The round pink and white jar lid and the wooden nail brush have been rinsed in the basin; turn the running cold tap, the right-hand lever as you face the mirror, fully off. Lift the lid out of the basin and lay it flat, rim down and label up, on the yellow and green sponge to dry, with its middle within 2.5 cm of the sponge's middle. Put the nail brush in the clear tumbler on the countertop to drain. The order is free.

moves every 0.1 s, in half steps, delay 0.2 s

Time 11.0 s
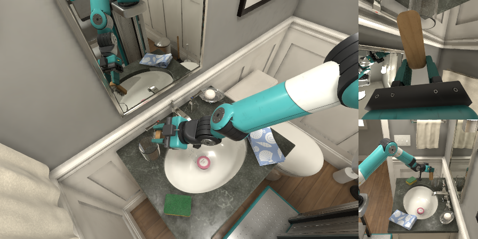C555 R470621325415548522488524404035e566540302

R462522515482506509500
R485520506493502502500
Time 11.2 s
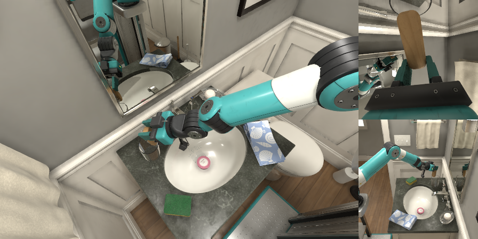C555 R459620329412545519480502402035e563549307

R496510502
R500502500
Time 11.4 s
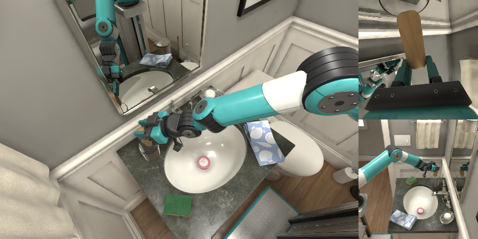C555 R458622329412544518479498402035e562551308

hold
R501504498
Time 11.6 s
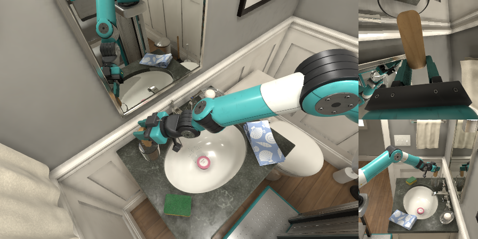C555 R457623329412544518479498402035e561552308

R503520500
R503540500
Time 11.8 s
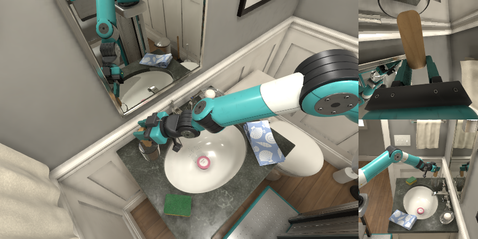C555 R457623329412544518479498402035e561552308

R503554500
R504564498
